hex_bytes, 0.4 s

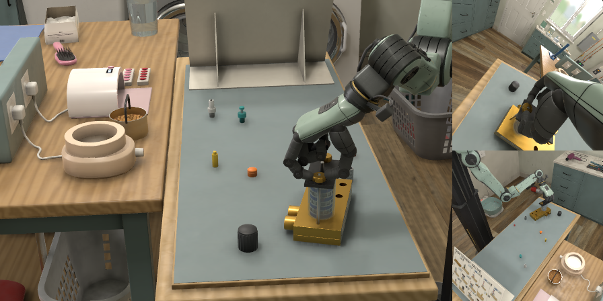R 147 666 1227, 0 100 0, -98 0 20, 9, tips 22 35 129, 25 73 132, 8 54 75, -14 52 67. Base. Camera 808, -1 44 90, 100 3 0

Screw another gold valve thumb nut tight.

7F67F88017F98099E4FFF800800800800800800800800800800800800800800800
